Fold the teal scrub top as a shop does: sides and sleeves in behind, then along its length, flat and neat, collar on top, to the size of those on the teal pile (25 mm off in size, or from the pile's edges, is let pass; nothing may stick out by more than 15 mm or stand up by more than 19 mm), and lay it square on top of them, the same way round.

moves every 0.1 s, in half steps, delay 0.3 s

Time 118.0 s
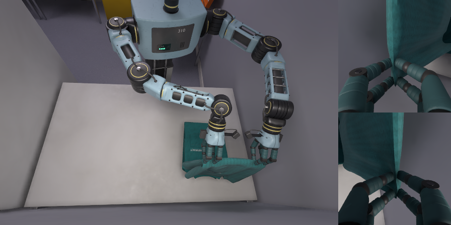C564 R554659278499574433500433426001t517493630i519510631m481510632r481494630e483626345 L605659278499574433501567574000t520507629i519490630m481493631r481510630e615622392

hold
hold
hold
hold
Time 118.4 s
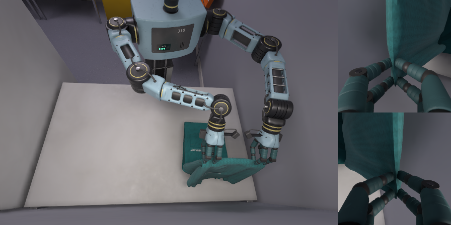C564 R553659278499574433499433426001t517493630i519510631m481510632r481494630e483626345 L604658278499574433501567574000t520507629i519490630m481493631r481510630e615622392

hold
hold
hold
hold
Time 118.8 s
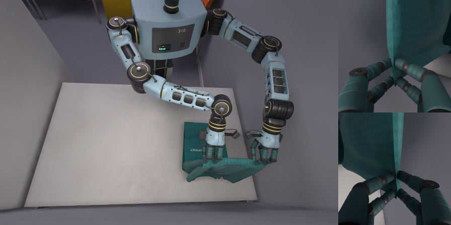C564 R554659278499574433499433426001t517493630i519510631m481510632r481494630e483626345 L605659278499574433501567574000t520507629i519490630m481493631r481510630e615622392

hold
hold
hold
hold
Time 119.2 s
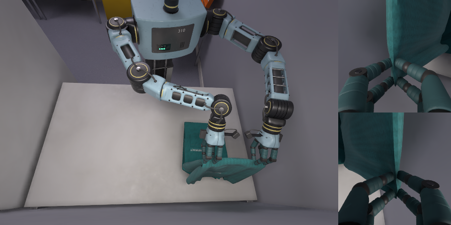C564 R554659278499574433499433426001t517493630i519510631m481510632r481494630e483626345 L605659278499574433501567574000t520507629i519490630m481493631r481510630e615622392

hold
hold
hold
hold
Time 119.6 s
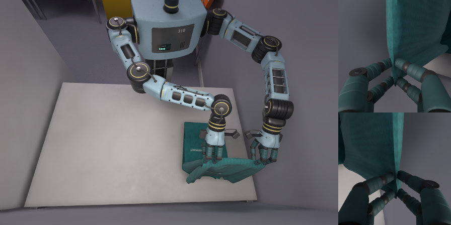C564 R554659278499574433499433426001t517493630i519510631m481510632r481494630e483626345 L605659278499574433501567574000t520507629i519490630m481493631r481510630e615622392

hold
hold
hold
hold
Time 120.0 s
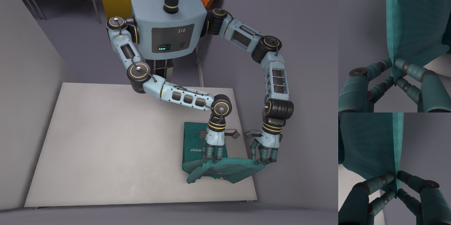C564 R554659278499574433499433426001t517493630i519510631m481510632r481494630e483626345 L605659278499574433501567574000t520507629i519490630m481493631r481510630e615622392

hold
R498498496496500500500 L500500496496500500500
R500496489493498499500 L502502490494498501500
R503498483488498499500 L505502482491498500500
R504498479487500499500 L504502480488500499500
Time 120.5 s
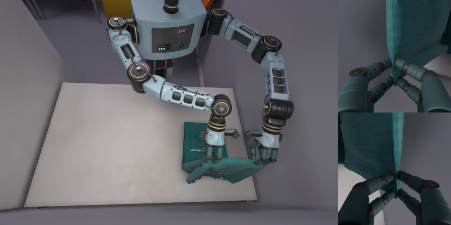C564 R554659278499574433499433426001t517493630i519510631m481510632r481494630e483626345 L605659278499574432501568574000t520507629i519490630m481493631r481510630e615622392

R505502478487500499500 L505502478487500499500
R505502478485500500500 L507504477485500500500
R505504476485500500500 L506504475483500501500
R504506474484500498500t502526483 L506506475482500499500
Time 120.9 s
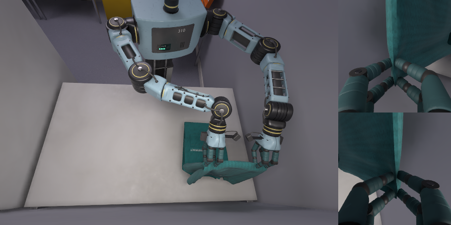C564 R555659274500569428500428431001t517493630i519510631m481510632r481494630e485627346 L606659274500570428500572570000t520507628i519490630m481493631r481510629e614624391

R504508474484500498500 L504508474482500499500
R504510474482500499500 L504508474482500499500
R501512473482500499500 L501510473482500499500
R500514476480500500500 L502512475482500499500
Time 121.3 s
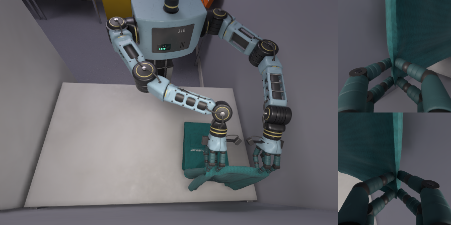C564 R557660270500563423500423437001t517493630i519511631m481510632r481494630e488628348 L608660269500563422500578563000t520506628i519490630m481493631r481510629e613626389

R498516475480500500500 L499516474480500500500
R498520475480500500500 L498522475480500500500
R496528476480500500500 L496528476478500501500
R495534478480500500500 L495534478480500500500
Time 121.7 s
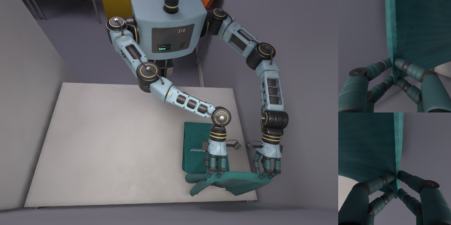C564 R557663265499555417500417445001t517493630i519511631m481510632r481494630e491630349 L609663264499555417500583555000t520506628i519490630m481493631r481510629e611629388

R496540486484500498500 L495538485482500499500
R495544494488500499500 L497544493
R495546502 L495548502
R493548510 L494548511
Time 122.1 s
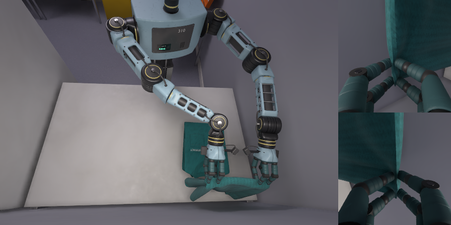C564 R558668260499546411500411454001t517493630i519511632m481510632r481494630e494635352 L609668260499546411500589546000t520506628i519490630m481493631r481510629e608634386

R494546520 L496546521500500500500
R493540529502500499500 L496540530502500499500
R495532537506500499500 L496532539504500500500
R494526544509500500500 L494524546509500500500
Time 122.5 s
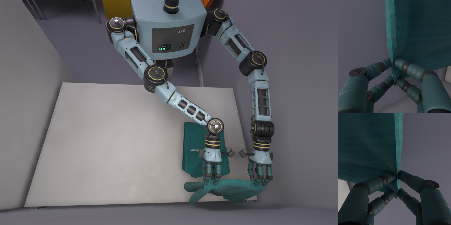C564 R558676260499544410499410456001t517493630i519511632m481510632r481494630e496639354 L609676260499544410500590544000t520506628i519490630m481493631r481510629e607638386

R493518549511500500500e474498481 L496518550511500500500
R494514551511500500500 L495512553511500500500
R494510551513500499500 L495510553513500499500
R495508548513500501500 L496508550513500501500
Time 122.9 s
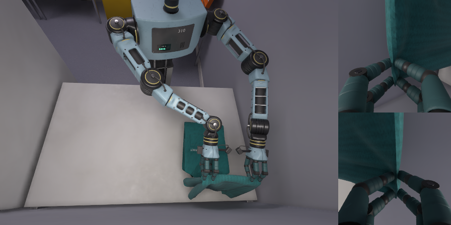C564 R558681266499548412500412452001t517493630i519511632m481510632r481494630e491641351 L609681266499548412500588548000t520506628i519490630m481493631r481510629e612639390

R494508546513500501500 L497508547513500501500
R496508545513500501500 L496508545513500501500
R497510543513500499500 L495510544511500500500
R496512541511500500500 L497512543509500500500
